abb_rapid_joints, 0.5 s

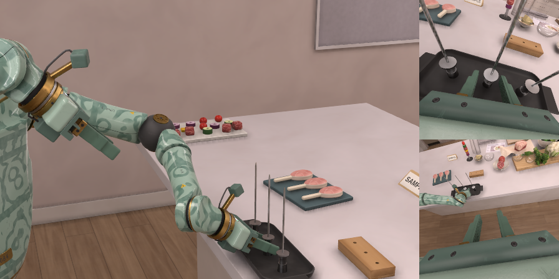R joints 113 46 -72 103 -107 86 -11, 525 -125 391, 48 52 -70, 74 -68 1, 34. L joints 80 31 -99 79 54 -105 -36, 644 317 31, 58 63 -52, 74 -68 0, 46. Torso joints 346. Base. Camera 1095 -962 734, -40 86 -32, 91 42 -1
T_ROB_R: MoveAbsJ [113.1,46.1,-71.5,102.7,-107.2,86.2,-10.6], vmax, fine, tool0;
T_ROB_R: g_MoveTo 34.0;
T_ROB_L: MoveAbsJ [80.2,30.9,-98.9,78.6,54.4,-104.7,-36.2], vmax, fine, tool0;
T_ROB_L: g_MoveTo 45.7;
Set_torso [345.7];
Set_base [0.0,0.0,0.0];

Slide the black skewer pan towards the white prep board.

T_ROB_L: MoveAbsJ [79.6,30.6,-99.1,78.2,53.8,-104.2,-35.9], vmax, fine, tool0;
Set_base [0.0,0.1,0.0];
